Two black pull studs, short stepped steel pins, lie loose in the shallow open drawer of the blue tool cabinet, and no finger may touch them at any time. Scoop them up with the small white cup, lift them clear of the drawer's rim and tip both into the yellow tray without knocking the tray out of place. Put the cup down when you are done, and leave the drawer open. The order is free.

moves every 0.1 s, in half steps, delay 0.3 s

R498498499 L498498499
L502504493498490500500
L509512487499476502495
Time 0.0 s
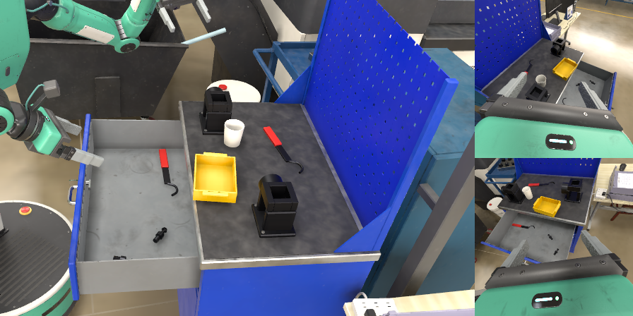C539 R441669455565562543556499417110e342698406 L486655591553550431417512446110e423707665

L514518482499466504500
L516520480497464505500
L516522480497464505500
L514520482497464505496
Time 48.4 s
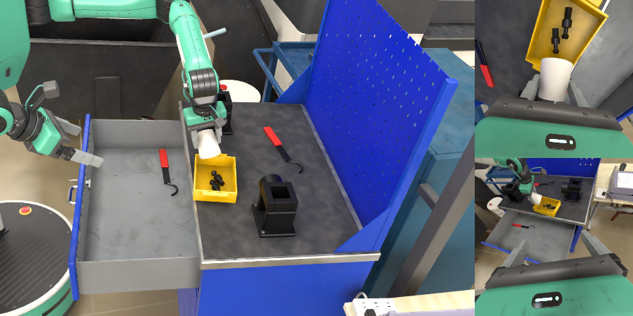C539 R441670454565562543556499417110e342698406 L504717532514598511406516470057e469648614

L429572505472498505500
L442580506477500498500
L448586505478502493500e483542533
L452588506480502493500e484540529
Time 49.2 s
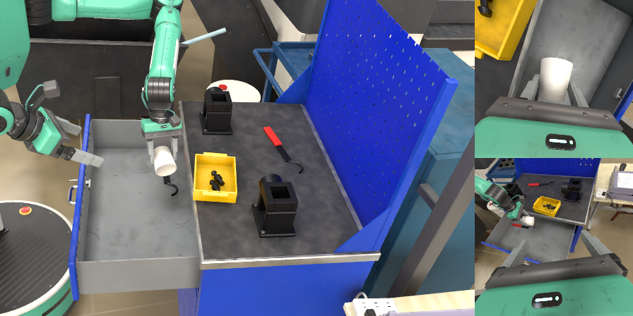C539 R441670455565562543556499417110e342698406 L474742534511595471406500465057e461664639

L456586507482502494500
L460582506482502494500
L470562503486502495500e483544504
L480540503491500496500e490528500
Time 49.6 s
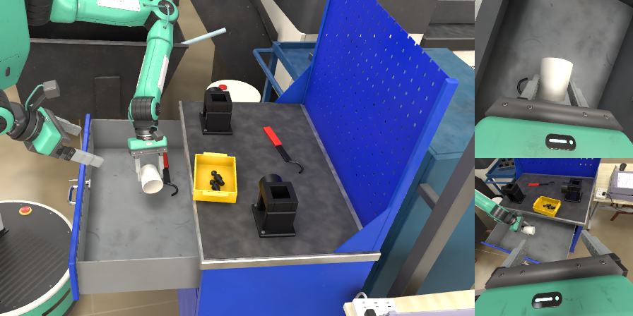C539 R441670455565562543556499417110e342698406 L465763535516589458406500466057e456676643

L490518500
hold
hold
hold
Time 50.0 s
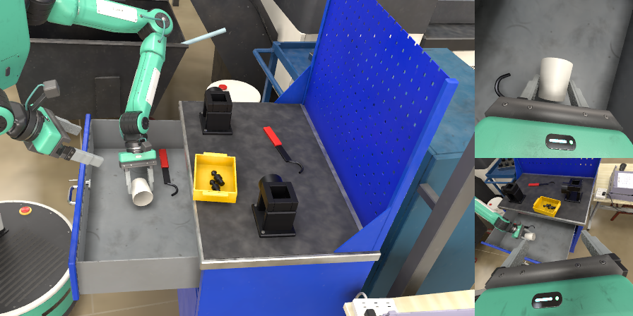C539 R441670455565562543556499417110e342698406 L458777536518584449406500467057e452686646

L498498500
hold
L498500500
L498502500
L498504500
L498506500
L500506500
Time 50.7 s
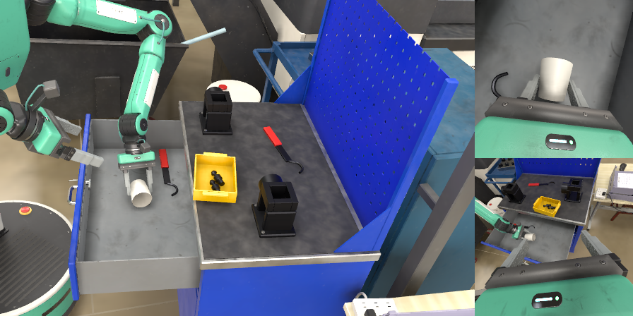C539 R441670455565562543556499417110e342698406 L458778536518584448406500467057e452687646

L500504502
L499504502
L498498500
hold
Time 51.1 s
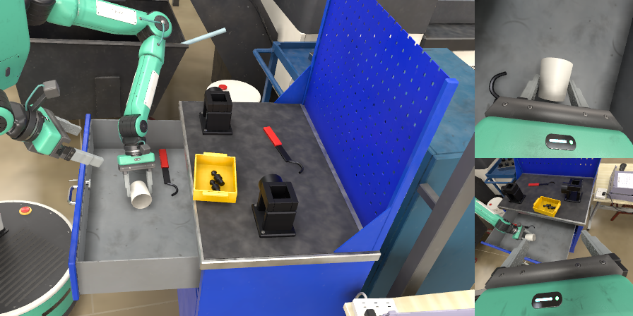C539 R441670455565562543556499417110e342698406 L458780536518584448406500467057e452687645

hold
hold
hold
hold
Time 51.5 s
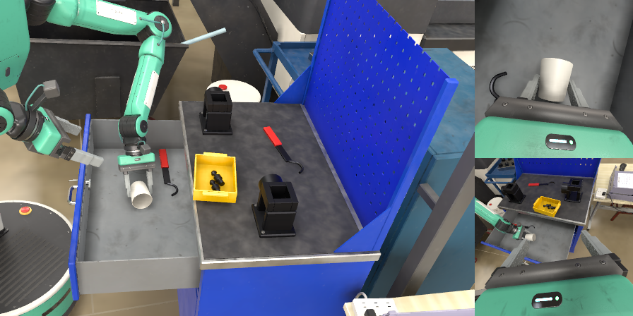C539 R441670455565562543556499417110e342698406 L458780536518584448406500467057e452688645

L499498502500500500511
hold
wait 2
L498498500507500502500
L498500500522500507500
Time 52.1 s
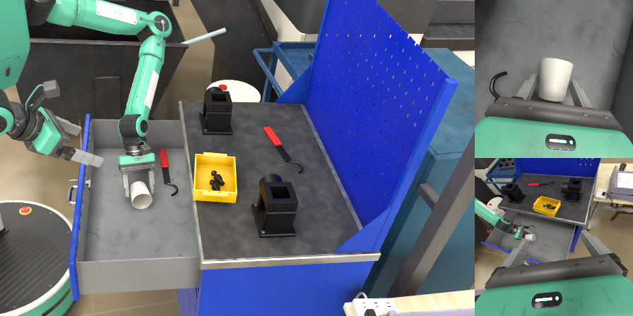C539 R441670455565562543556499417110e342698406 L458780536518584448406500467068e452687645

L499500502538500513500
L497500503549500517500
L497500503554500520500
L497498505556500519500
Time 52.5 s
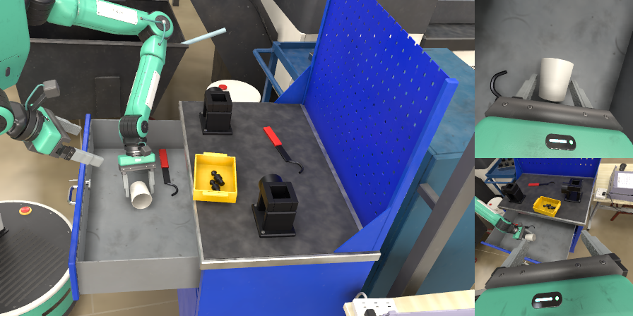C539 R441669455565562543556499417110e342698406 L458780537516588455406500467068e454686642

L496498507556502519500
L495496505557500521500e525492391
L497496505557500521500
L499496502556500519500
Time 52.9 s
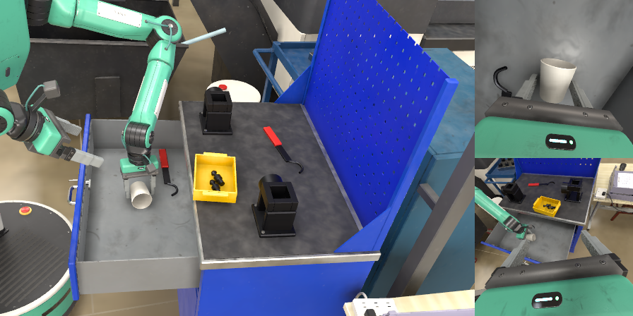C539 R441670454565562543556499417110e342698406 L458780537503600492406501467068e463682623

L497496505554500520500
L497496505554500520500
L497494503552500518500
L497494503545500516500
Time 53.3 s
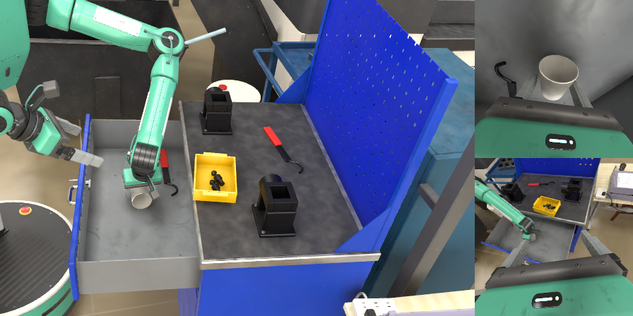C539 R441670454565562543556499417110e342698406 L457780538488593534406500467068e466682600

L499496502533500510500
L499498502516502504500
hold
hold
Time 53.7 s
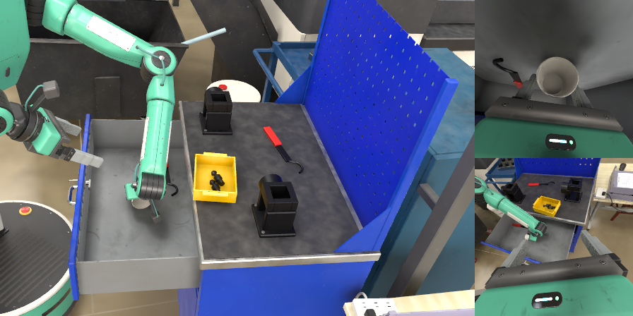C539 R441670454565562543556499417110e342698406 L457779539476571566406500466068e462687579

hold
hold
hold
L501500504
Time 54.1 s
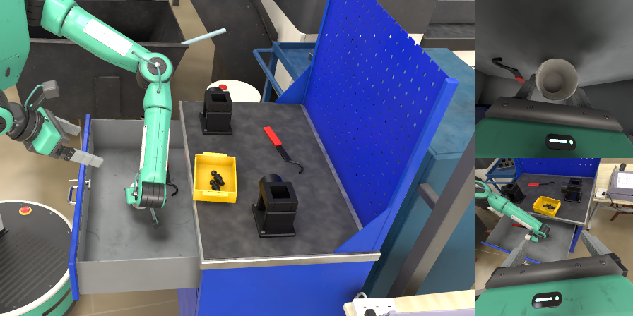C539 R441669454565562543556499417110e342698406 L457779539475565571406500467068e461689575

hold
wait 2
L499498502500500500460
L499498502500500500460
L498498500500500500460
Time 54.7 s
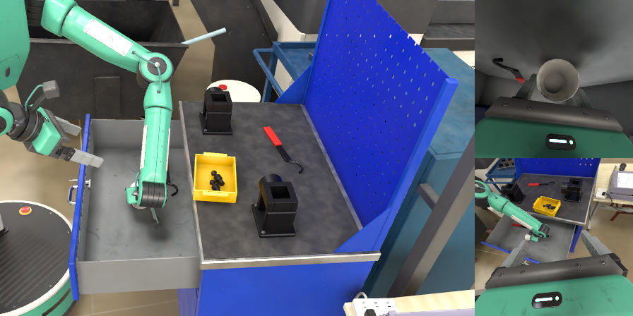C539 R441670454565562543556499417110e342698406 L457779539475566571406500467068e461689575

L500498500500500500490
L500490502498498499490
L501472504493492496490
L504458507486488493500
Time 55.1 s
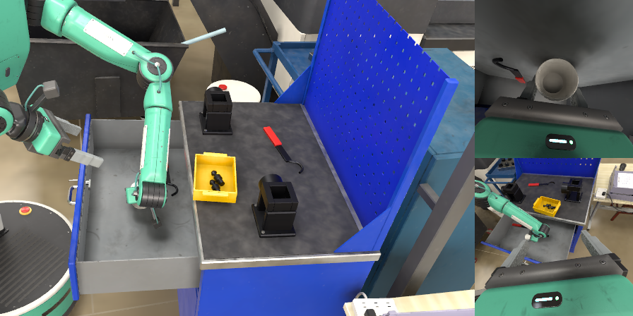C539 R441670454565562543556499417110e342698406 L457779539475565571406500467057e461689575

L504454509479482491500
L507452511477478489500
L509452512474476488500
L509452510474476488500
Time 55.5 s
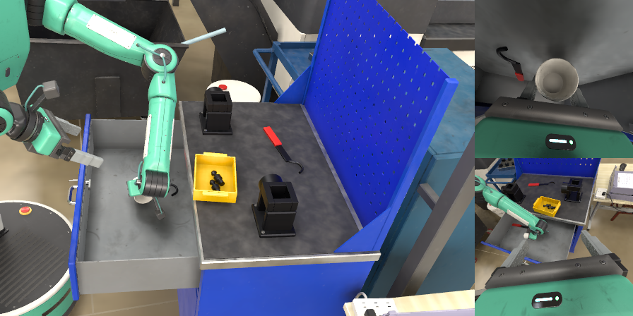C539 R441670454565562543556499417110e342698406 L458774540474570566407501463057e464685581

L511452510476478485500
L513454511478478485500
L515454511479476482500
L517454510481474482500
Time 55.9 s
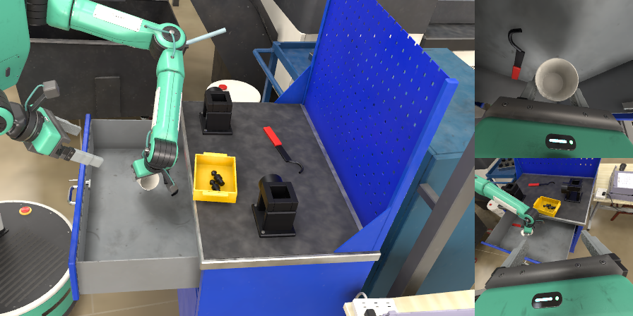C539 R441670454565562543556499417110e342698406 L460763542471585544416500445057e468676599

L521456511482474484500
L525458510484474483500
L530458511485472481500e490470552
L531460511487472482500
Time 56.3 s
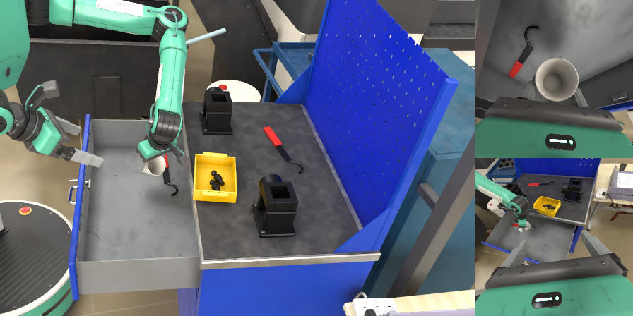C539 R441670455565562543556499417110e342698406 L464753544477594525428501431057e467669616

L533462510487472482500
L533462510489470482500
L533462510489470480500
L535464510491472480500
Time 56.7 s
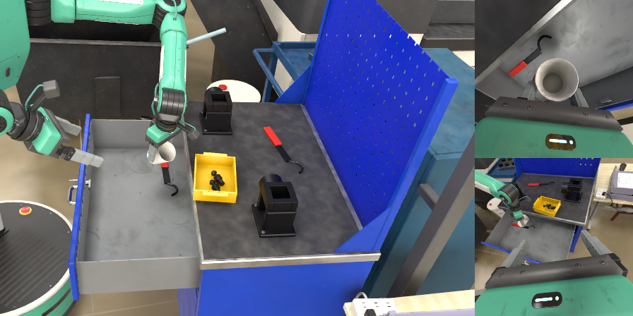C539 R441670455565562543556499417110e342698406 L470745546485598511442501418057e465663628

L536464512493470479500
L538464511495470479500
L538466511495470481500
L540472513497470480500
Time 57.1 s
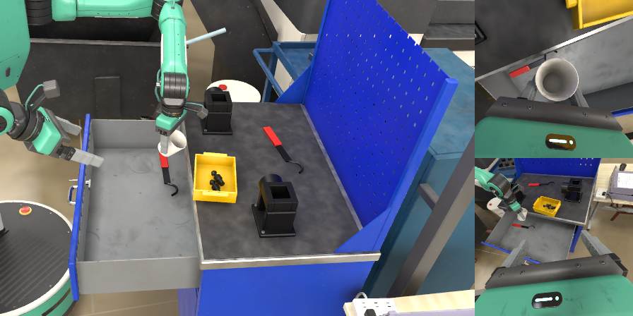C539 R441669455565562543556499417110e342698406 L479736549500600500465500406057e462660637

L543478514497472478500
L545484514499472478500
L549488515501470477500
L551494514501470477500
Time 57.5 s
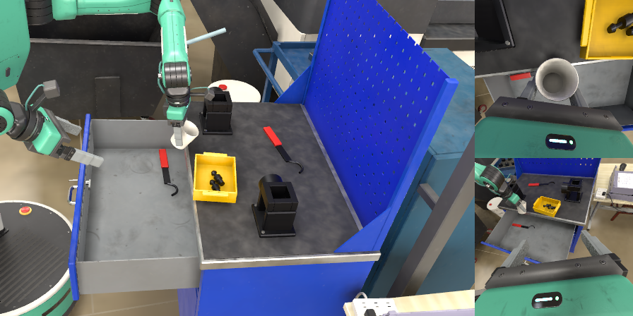C539 R441670455565562543556499417110e342698406 L488729551516599498488500401057e460657641

L551500514502472477500e508494484
L551502514505472478500e510498481
L551502516505470478500e511506477
L549508517505470478500e512510472
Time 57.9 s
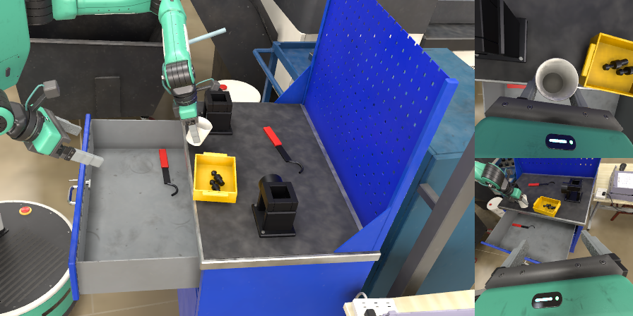C539 R441670455565562543556499417110e342698406 L500728555532595503510500401057e460657642

L551510516507472478500e514510466
L551514514509472479500e515512461
L548518513510474481500e515514459
L535516510507480486500
